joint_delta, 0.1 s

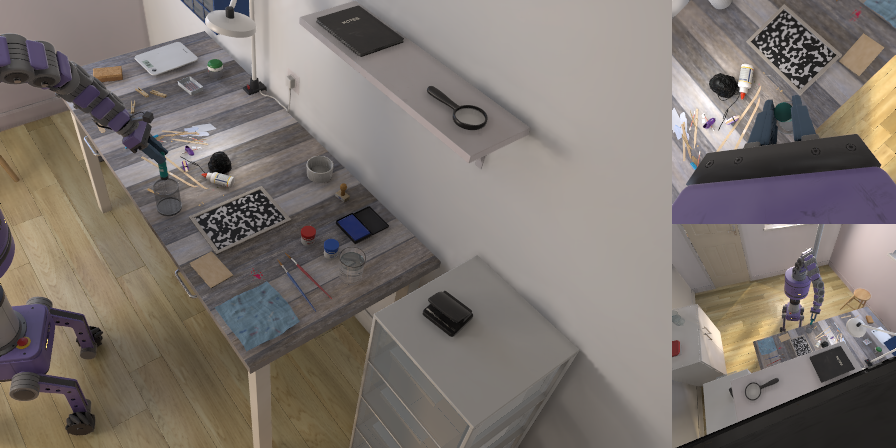R joints -40 13 21 27 64 -14 116, 621 180 231, 60 -11 -79, -16 -99 1, 24. Torso joints 141. Base. Camera 812 -1353 1538, 16 66 -73, 98 -17 6

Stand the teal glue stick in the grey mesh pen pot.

R500497499500515500486476 T476 B500500500
